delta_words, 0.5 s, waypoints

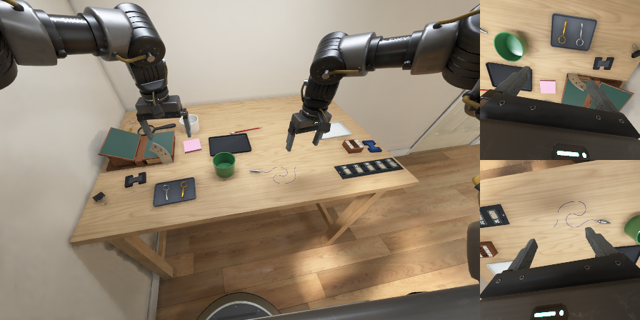R 217 424 472, 0 100 0, -96 0 -28, 94. L -226 370 461, 0 100 0, -99 0 -12, 110. Base. Camera 582, 0 73 68, 100 0 0

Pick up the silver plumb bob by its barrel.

R left 47 down 11 away 1 ccw 22 close 14 L away 1 tipaway 0 B499500500
